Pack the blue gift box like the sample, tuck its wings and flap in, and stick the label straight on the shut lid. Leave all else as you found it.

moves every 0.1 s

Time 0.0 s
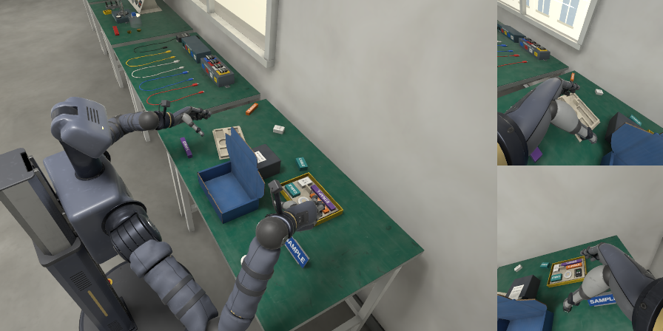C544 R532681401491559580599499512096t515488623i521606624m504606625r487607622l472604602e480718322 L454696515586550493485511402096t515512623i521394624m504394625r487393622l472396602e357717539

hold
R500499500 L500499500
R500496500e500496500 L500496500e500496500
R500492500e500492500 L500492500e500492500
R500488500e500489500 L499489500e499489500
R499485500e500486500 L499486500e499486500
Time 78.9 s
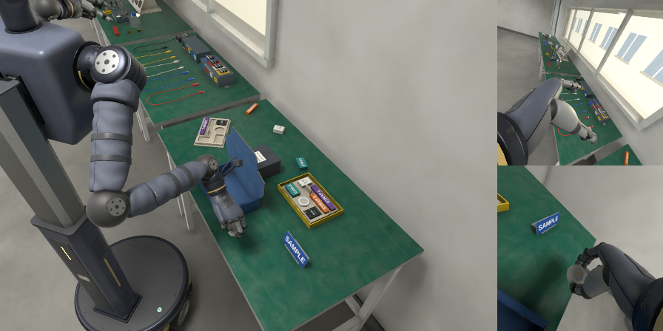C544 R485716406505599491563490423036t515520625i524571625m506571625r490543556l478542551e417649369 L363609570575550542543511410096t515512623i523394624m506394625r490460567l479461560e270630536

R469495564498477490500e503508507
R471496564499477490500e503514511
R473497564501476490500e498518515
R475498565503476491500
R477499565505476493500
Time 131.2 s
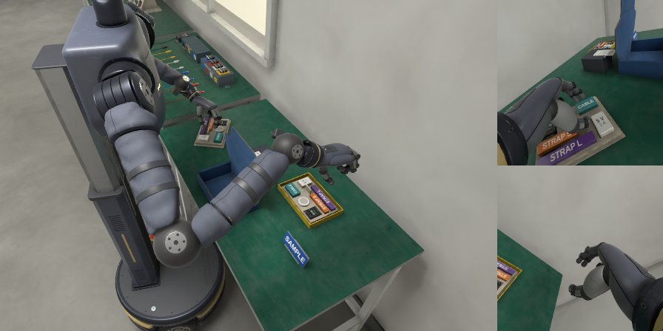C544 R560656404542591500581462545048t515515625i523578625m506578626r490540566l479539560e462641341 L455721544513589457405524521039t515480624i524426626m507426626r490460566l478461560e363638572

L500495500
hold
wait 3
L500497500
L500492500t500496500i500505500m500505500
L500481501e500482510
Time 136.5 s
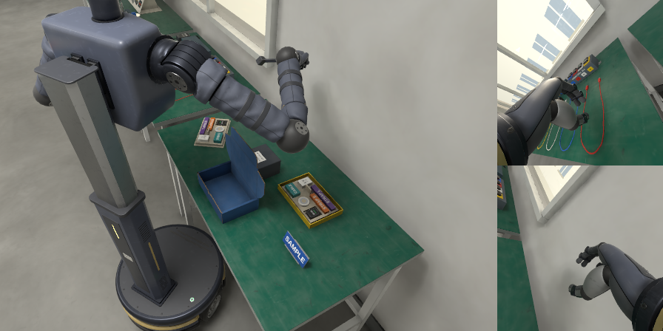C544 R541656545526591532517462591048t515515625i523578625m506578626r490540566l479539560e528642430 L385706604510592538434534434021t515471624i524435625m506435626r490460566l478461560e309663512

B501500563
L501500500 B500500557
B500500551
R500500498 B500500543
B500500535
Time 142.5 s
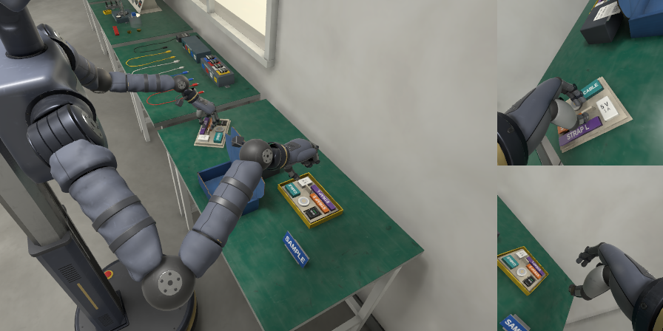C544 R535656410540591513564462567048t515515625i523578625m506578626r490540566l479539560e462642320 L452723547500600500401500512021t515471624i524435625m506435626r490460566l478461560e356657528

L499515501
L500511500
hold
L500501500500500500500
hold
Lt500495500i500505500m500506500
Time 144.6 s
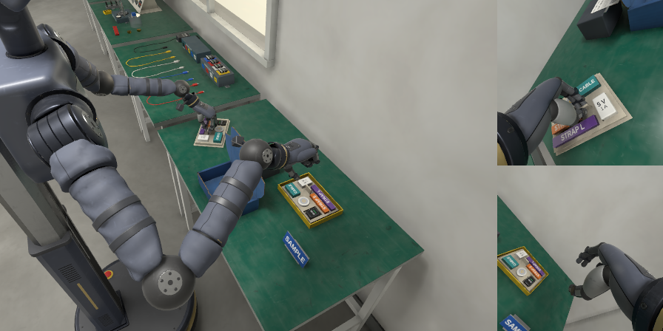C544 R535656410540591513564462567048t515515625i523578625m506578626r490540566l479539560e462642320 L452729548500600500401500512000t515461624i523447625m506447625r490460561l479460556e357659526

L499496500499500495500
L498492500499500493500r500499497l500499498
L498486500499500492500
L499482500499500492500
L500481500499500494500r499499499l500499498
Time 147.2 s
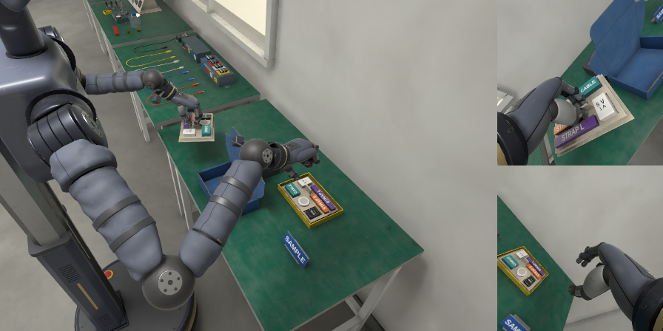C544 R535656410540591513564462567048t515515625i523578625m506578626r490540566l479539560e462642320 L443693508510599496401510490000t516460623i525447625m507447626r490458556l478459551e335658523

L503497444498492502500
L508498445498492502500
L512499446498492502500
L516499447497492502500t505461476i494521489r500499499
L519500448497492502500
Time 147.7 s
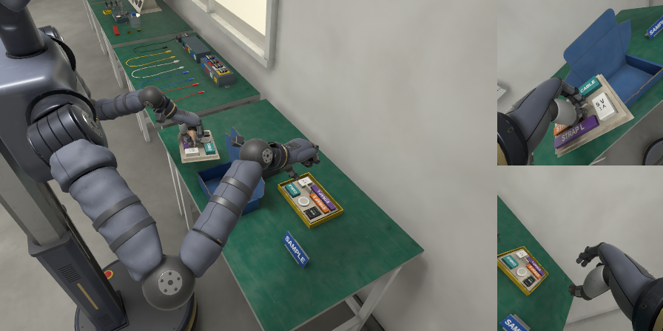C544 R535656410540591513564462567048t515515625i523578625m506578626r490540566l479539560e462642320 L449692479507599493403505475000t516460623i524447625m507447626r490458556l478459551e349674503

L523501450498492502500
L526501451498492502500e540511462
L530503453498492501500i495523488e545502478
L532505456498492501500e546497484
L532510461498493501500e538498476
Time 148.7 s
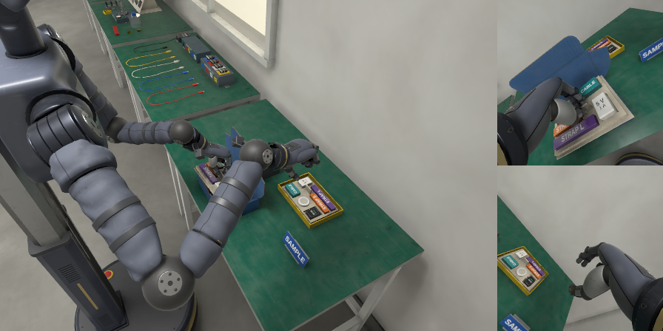C544 R535656410540591513564462567048t515515625i523578625m506578626r490540566l479539560e461642320 L475701449505599489410500456000t516460623i524446625m507447626r490457556l478459551e381678479

L503501503
hold
hold
hold
hold
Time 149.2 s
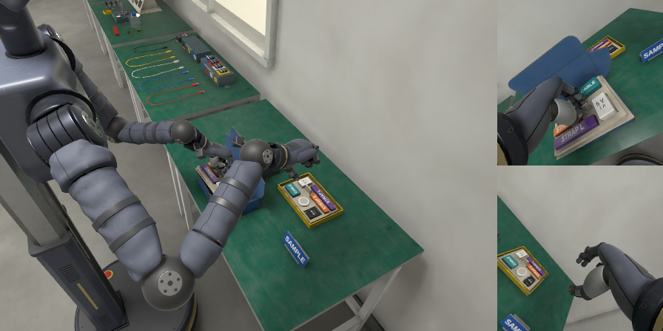C544 R535656410540591513564462567048t515515625i523578625m506578626r490540566l479539560e461642320 L476702449506599489410500456000t516460623i524446625m507447626r490457556l478459551e381677479

hold
hold
L500500500
L500501500500500499500
L501503501500500497500
L502504501501500497500
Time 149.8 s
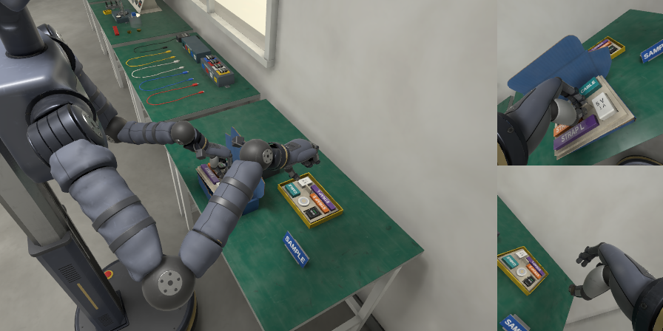C544 R535656410540591513564462567048t515515625i523578625m506578626r490540566l479539560e461641320 L476703449507599489410502456000t516460623i524446625m507447626r490457556l478459551e380678479

L502504501501500497500
L501504501501501497500
L501505501
L501505501500500499500
L500505500t504462477i494523487
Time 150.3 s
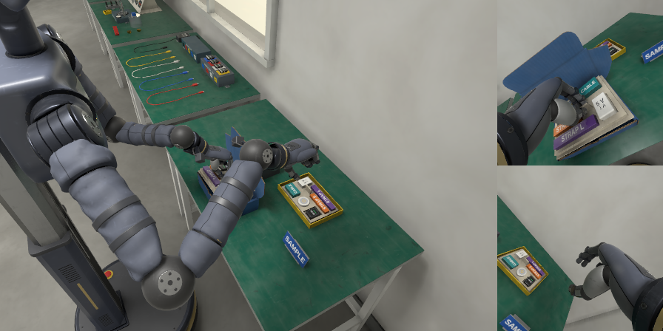C544 R535656410540591513564462567048t515515625i523578625m506578626r490540566l479539560e461641320 L477705450511599490410506457000t516460623i524446625m507447626r490457556l478459551e379678480

L500505500
L500504500
L500502500
L499501500
hold
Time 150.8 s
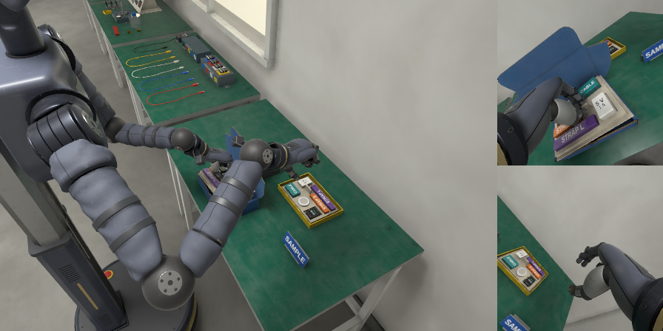C544 R535656410540591513564462567048t515515625i523578625m506578626r490540566l479539560e461641320 L477708450511599489410506456000t516460623i523446625m507447626r490457556l478459551e378678480

hold
hold
L501500500
L502500501501501500500
L502500501501502500500
L502500502
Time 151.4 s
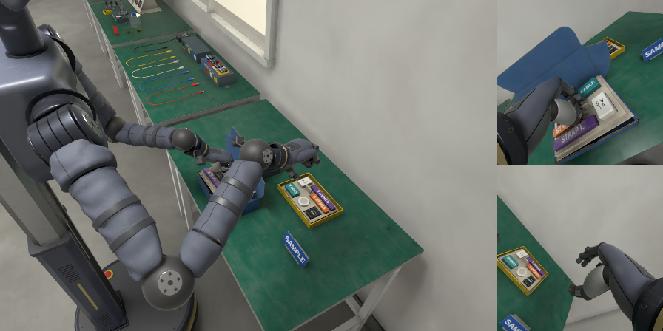C544 R535656410540591513564462567048t515515625i523578625m506578626r490540566l479539560e461641320 L478708450511599490409506458000t516460623i523446625m507447626r490457556l478459551e379678480

L502500502
L501500501
L500502500501501499500
L499503500501500498500
L499505500501499498500
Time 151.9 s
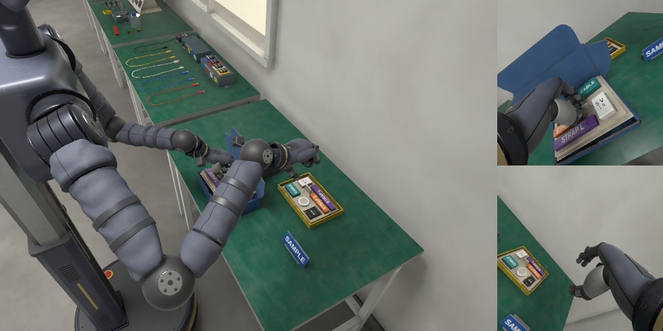C544 R535656410540591513564462567048t515515625i523578625m506578626r490540566l479539560e461641320 L478709450513599491410508458000t515460623i523446625m507447626r490457556l478459551e378678481

L498507500501499497500
L497507499502500497500
L497508500502499497500
L497508501502499496500
L497508501502499496500
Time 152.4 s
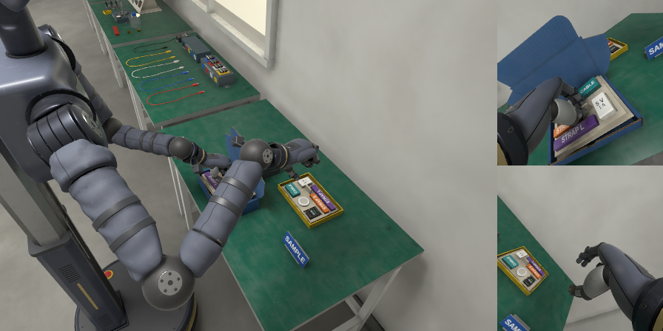C544 R535656410540591513564462567048t515515625i523578625m506578626r490540566l479539560e461641320 L477714451519598494411515457000t515460623i523446625m507447626r490457556l478459551e375679480

L497507501502499496500t503462477
L497508500502499497500
L498509500
L500510499501500500500
L501510499501500501500
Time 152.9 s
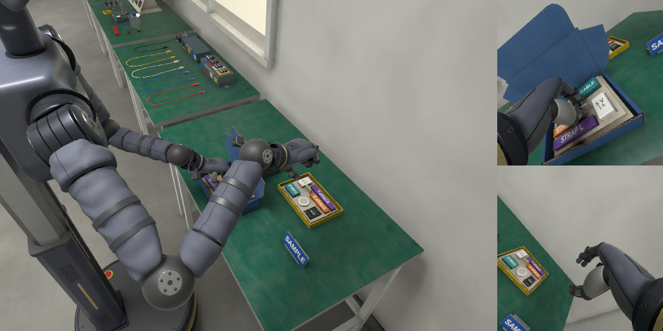C544 R535656410540591513564462567048t515515625i523578625m506578626r490540566l479539560e461641320 L477719451521598497412518457000t515460623i523446625m507447626r490457556l478459551e372680479

L500510499502500501500
L501509498503500501500e505499498
L501509497505500502500e507499497
L502509497506500503500
L502511496506500503500
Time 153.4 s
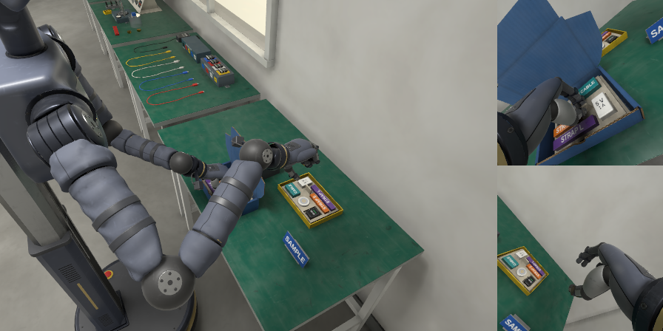C544 R535656410540591513564462567048t515515625i523578625m506578626r490540566l479539560e461642320 L477725450517598504411518458000t515460623i523446625m507447626r490457556l478459551e375679477

L502510496506500503500
L501509497506500503500
L501506497505500503500e509498497
L500505498503500502500t502471485i497518491m498517490e509498501
Lt500489496i499506497m499506497e505498502
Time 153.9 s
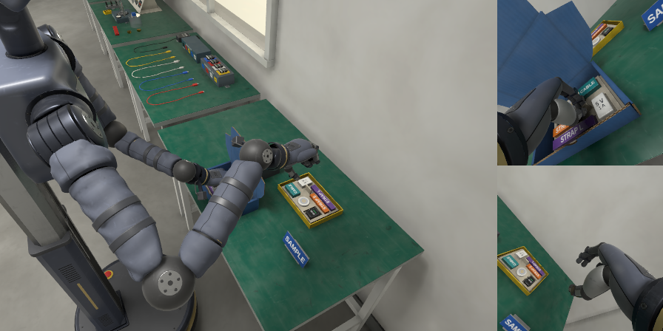C544 R535656410540591513564462567048t515515625i523578625m506578626r490540566l479539560e462642320 L478729448513598512410517460000t515460623i521446625m506447626r490457556l478459551e379679474

Lt500501500i501499500m500499500
Lt500502500i501498500m500498500
Lt500503500i500497500m500497500
Lt500503500i500496500m500496500
Lt500507500i501493500m500492499r500502504l500500503
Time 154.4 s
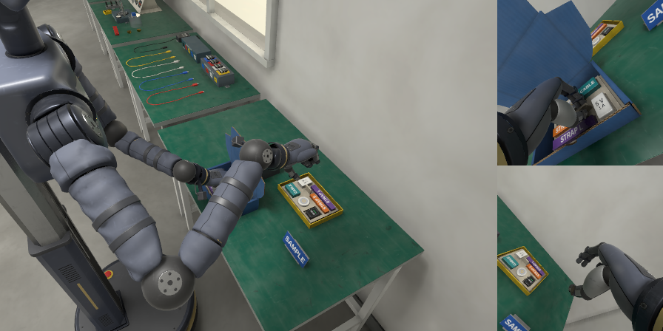C544 R535656410540591513564462567048t515515625i523578625m506578626r490540566l479539560e461641320 L478729448513598512410517460007t515464624i522441625m506442626r490457556l478459551e380678475

Lt500505500i501496500m500494499r500501503l500501503
Lr500502507l501502506
Lt500501501r500501504
Ll500500503
Lr500500502l500500502
Lr500500502l500500502
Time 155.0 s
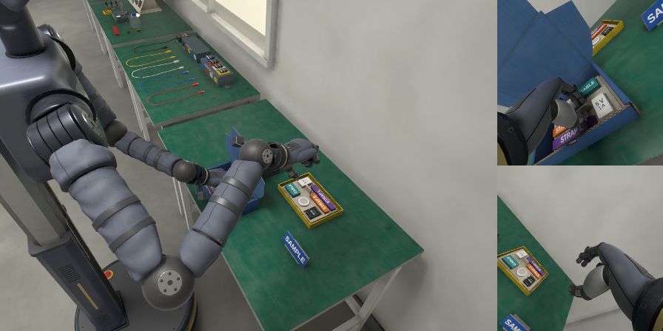C544 R535656410540591513564462567048t515515625i523578625m506578626r490540566l479539560e461641320 L478729448513598512410517460016t515468624i523438625m506437625r490460563l478460558e380678475

Lr500500502
Lr500500502
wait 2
L499494500
L498486499t501501500
L497477499
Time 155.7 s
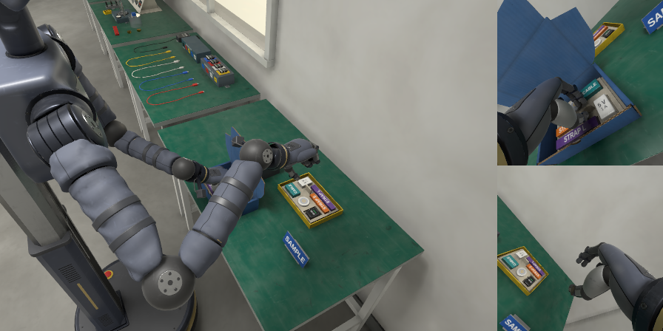C544 R535656410540591513564462567048t515515625i523578625m506578626r490540566l479539560e461641320 L477726448513598512410517460016t515469624i523438625m506437625r490460566l479461559e379678475

L496471499501500500500
L497469499t499500500
R500499500 L498470499t499504500i501495500m500496500
R500496500 L499467499t500513500i501486500m500487500e506498503
R499491501 L500461500t500515500i500484500m500485500e509497503
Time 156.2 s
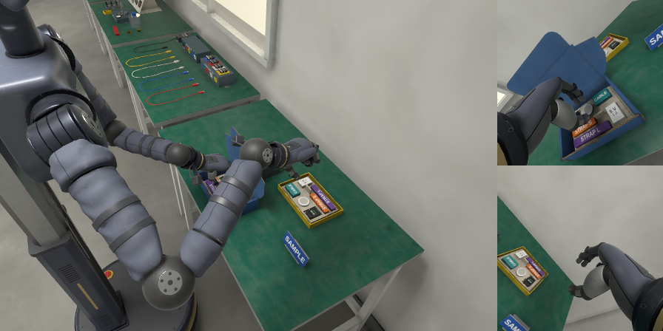C544 R535655410540591513564462567048t515515625i523578625m506578626r490540566l479539560e462641320 L476708448513598513410517460032t515477625i524429625m506429625r490460566l479461559e380678475

R496479504501500500500 L500449503498501499500i500489500e511497503
R490468510502501499500 L500438506497502497500e516493514
R476466523506503496500 L499435515493506494500e514491530
R462471537510505494500 L500439525489510491500e503492539
R453481546512506493500 L500449538485513488500e489490553
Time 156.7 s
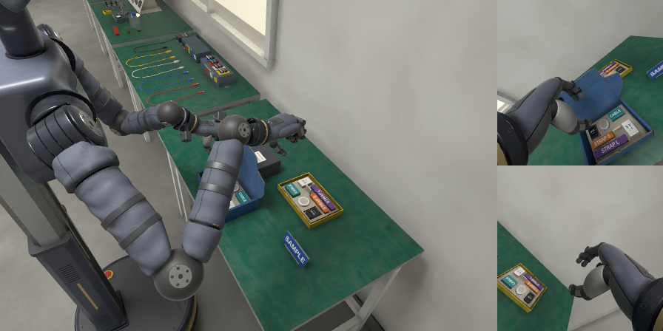C544 R524640421546586521565451559048t515515625i523578625m506578626r490540566l479539560e465645327 L477676454525597498408523467048t515485624i524422625m506422625r490460566l479461559e385675486

R451491549513507492500 L501459547482516488500e477486562
R451503549514507491500 L501474550481517493500e474483560
R452511548514506491500 L502486547480517499500
R457526542512506492500 L504495545480517501500
R463540535509506492500e446536525 L504500544480516500500
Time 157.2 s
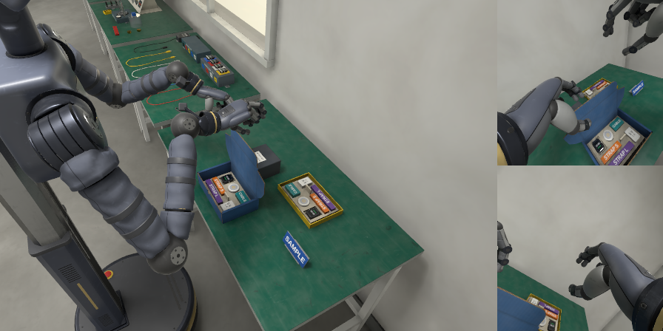C544 R499646447561572533562431537048t515515625i523578625m506578626r490540566l479539560e450670352 L478666478525587458403522488048t515485624i524422625m506421625r490460566l479461559e374665515

R472554526506504494500e448524506 L503504544479515499500
R482560517504502496500e455515495 L503508544479515499500e494488516
R492554508e469508491 L505515543479515500500e507494505
R498543502 L506522541479515501500e520497498
R501529499 L505530534482513501500
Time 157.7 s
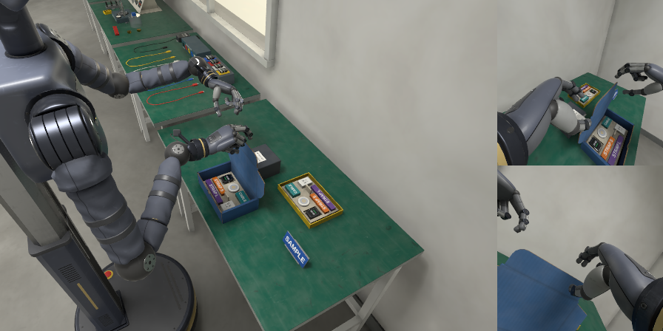C544 R492670453565567535559426531048t515515625i523578625m506578626r490540566l479539560e430677351 L479671499511567427402521505048t515485624i524422625m506421625r490460566l479461559e374659523

R501516499 L503538526486510501500
R500507499 L501542519489508502500
L500541510494505501500
L500538503
L500528500
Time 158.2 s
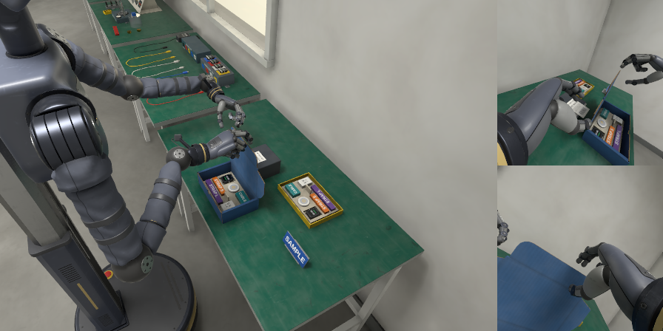C544 R492675453565567535559426531048t515515625i523578625m506578626r490540566l479539560e428678351 L479691507500553415403522513048t515485624i524422625m506421625r490460566l479461559e388658518

L500515500
hold
L499502500
hold
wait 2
R500502500
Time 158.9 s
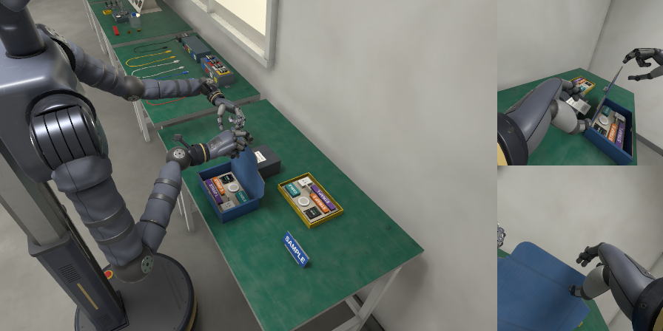C544 R492675453565567535559426531048t515515625i523578625m506578626r490540566l479539560e429678351 L479695507500554416403521513048t515485624i524422625m506421625r490460566l479461559e389658517

R500505500
R500507500
R500508500
R499508499
R498507499
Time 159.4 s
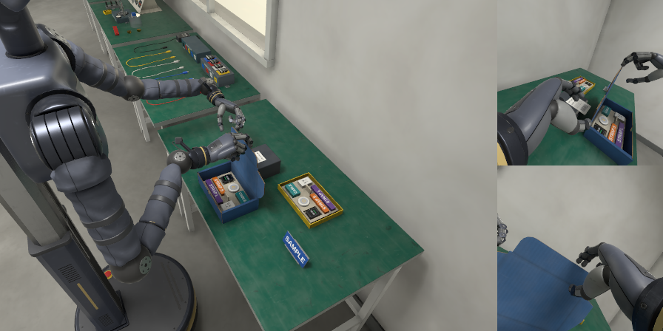C544 R492679453565567535559426531048t515515625i523578625m506578626r490540566l479539560e427678350 L479695507500554416403521513048t515485624i524422625m506421625r490460566l479461559e389658517

R495504497
R491502495
R487502493
R485503492m500499499
R486504493i501499500
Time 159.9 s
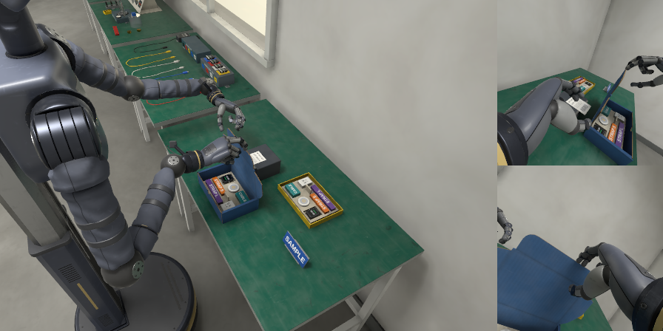C544 R487680450565567535559426531049t515515625i523579625m506580626r490540566l479539560e423678347 L479695507500554416403521513048t515485624i524422625m506421625r490460566l479461559e389658517

R487506493
R488507493500500500500m500498500
R488509494e494497490
R489511495i500497501m500496500
R491514495i499496501 L501500500
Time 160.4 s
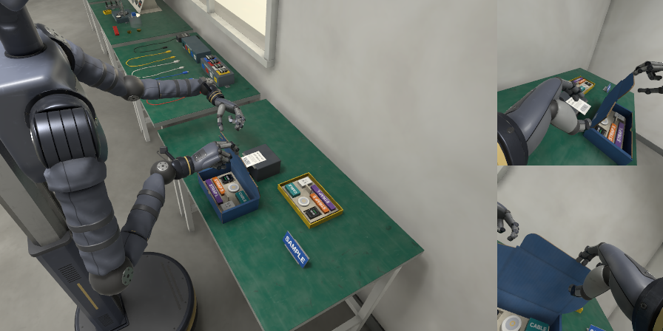C544 R481682447566566535558425531051t515515625i524581625m507581625r490540566l479539560e419676342 L479695507500554416403521513048t515485624i524422625m506421625r490460566l479461559e389658517

R493517496i499494500m499494499
R495521497m499492499
R499525499i499491499m500490499
R503529501i500490499m500488499
R508528503i500490499m500486499
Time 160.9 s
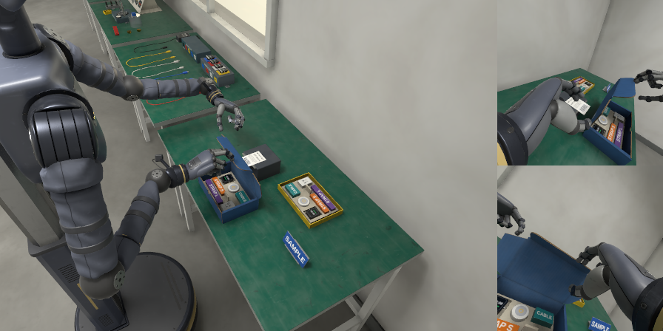C544 R477689445567565536558424530050t515515625i524578625m506581625r490540566l479539560e415676340 L479695506501554416403522513048t515485624i524422625m506421625r490460566l479461559e389658517

R509521504i500494500m500490499
R508517504
R508516504i499500500
R509515504i500503500m500498500
R510513505i500504500m500499500
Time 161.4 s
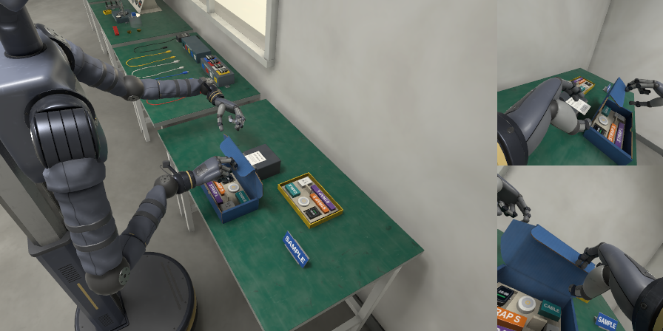C544 R480697447566566535559425531043t515515625i523573625m506573624r490540566l479539560e417677343 L479695507500554416403521513048t515485624i524422625m506421625r490460566l479461559e389658517

R510510505i500505501m500501501
R507507503m500501501
R504505501i500502500m500502501
R502502500
R499498499m500501500
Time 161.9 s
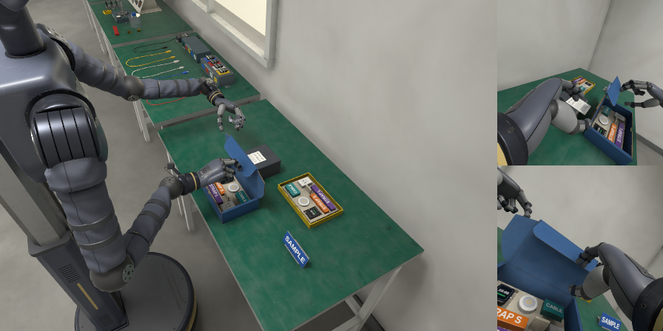C544 R483701448566567535559425531047t515515625i523578625m506577626r490540566l479539560e418678345 L479695507500554416403521513048t515485624i524422625m506421625r490460566l479461559e389658517

R497493498
R495487497m501501500
R494482496
R495480497e501498494
R498479499
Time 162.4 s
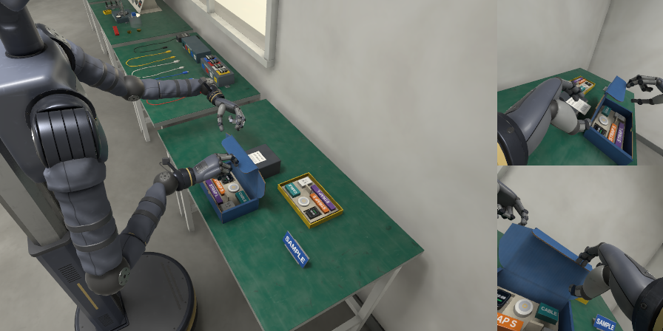C544 R480693446566567535559426531048t515515625i523578625m507578626r490540566l479539560e417677342 L479695507500554416403521513048t515485624i524422625m506421625r490460566l479461559e389658517

R501477501
R502476501m499500500
R501480501
R501485501
R501492500
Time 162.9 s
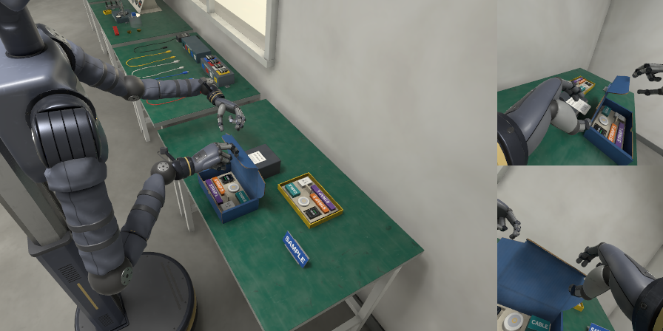C544 R481683447565567535559426532048t515515625i523579625m506578626r490540566l479539560e418677343 L479695507500554416403521513048t515485624i524422625m506421625r490460566l479461559e389658517

hold
hold
R500500500
R500499500
R500496500
R501490500500499500500
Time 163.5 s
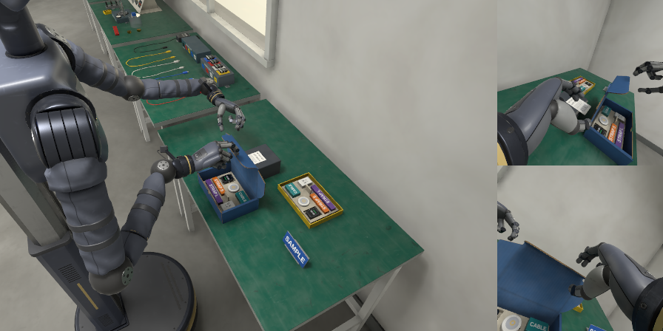C544 R481682447566567535559426531048t515515625i523579625m506578626r490540566l479539560e419677343 L479695507500554416403521513048t515485624i524422625m506421625r490460566l479461559e389658517

R505479498502497502500
R510469495504494504500e524492488
R519468490507487509500e543479470
R527474486510479515500e559461453
R533481484512474519500e565442445
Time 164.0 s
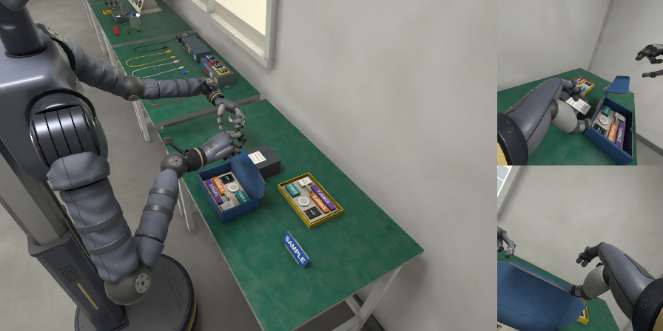C544 R488668444548570552562431536048t515515625i523579625m506578626r490540566l479539560e436668331 L479695507500554416403521513048t515485624i524422625m506421625r490460566l479461559e389658517

R534488485511473521500
R530493487508477520500
R524497490505481518500
R519499492504484515500
R517499493503488511500
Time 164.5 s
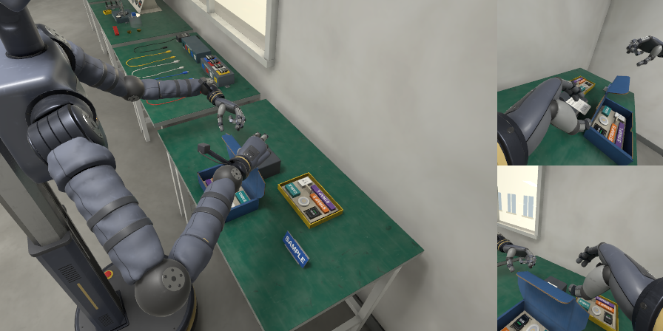C544 R501664439499570572565446554048t515515625i523579625m506578626r490540566l479539560e462634316 L479695507500554416403521513048t515485624i524422625m506421625r490460566l479461559e389658517

R514501494502491509500
R512501495501492508500
R512501495500491507500
R512502496500491508500
R516506495499487511500e521477519
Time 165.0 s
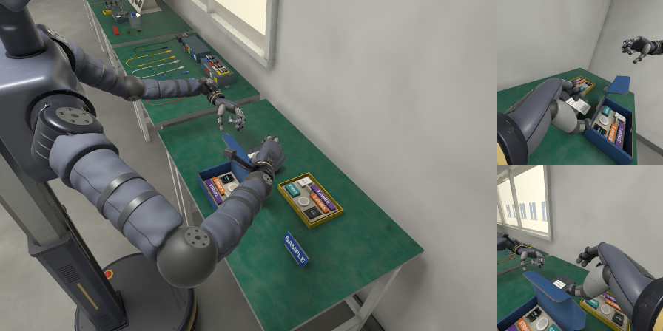C544 R507665436476566571563454563048t515515625i523579625m506578626r490540566l479539560e474615319 L479695507500554416403521513048t515485624i524422625m506421625r490460566l479461559e389658517

R522512493498482515500e526484531
R525519491497480517500
R524526492496482517500
R521531494496484515500
R516537495497487510500 L500500499
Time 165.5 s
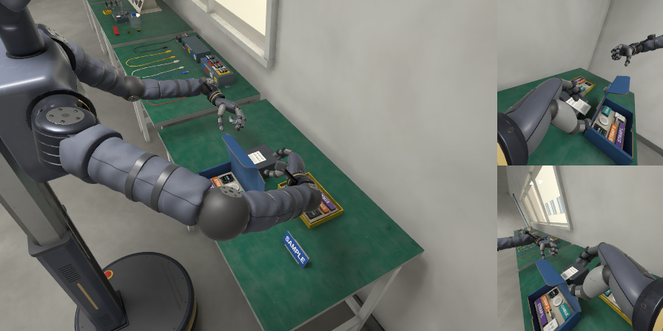C544 R517673432441558556551473581048t515515625i523579625m506578626r490540566l479539560e487615341 L480695507500554416403521513048t515485624i524422625m506421625r490460566l479461559e389658517

R511543496497491506500 L501500498
R507543498498495504500 L502500496499500501500
R502536503499498502500 L504499493
R498526506 L504499493
R496512507 L503500494500500501500
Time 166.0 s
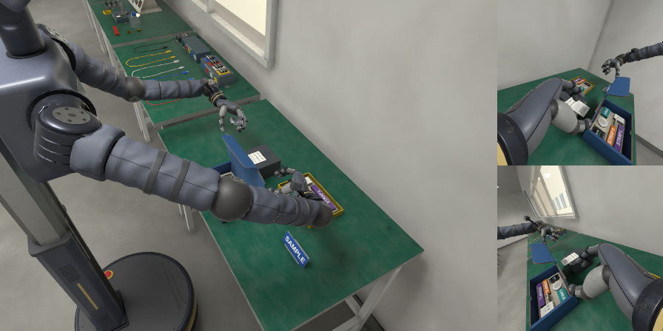C544 R520695432429553546543480588048t515515625i523579625m506578626r490540566l479539560e487631361 L481695504500553415403521513048t515485624i524422625m506421625r490460566l479461559e390659516

R497503505 L502500496
R499499503
hold
hold
hold
hold
